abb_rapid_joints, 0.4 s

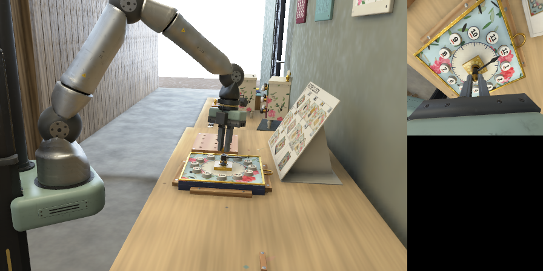R joints 13 25 -3 103 -5 58 -40, 495 -149 98, -13 -7 -99, 46 -89 0, 13. Torso joints 475. Base. Camera -126 -1064 453, 49 83 -28, 86 -51 3
MoveAbsJ [12.9,25.2,-3.4,103.3,-5.1,57.6,-40.2], vmax, fine, tool0;
g_MoveTo 12.5;
Set_torso [475.0];
Set_base [0.0,0.0,0.0];

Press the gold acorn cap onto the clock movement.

MoveAbsJ [12.9,26.0,-3.4,103.4,-5.1,56.7,-40.1], vmax, fine, tool0;
g_MoveTo 0.0;
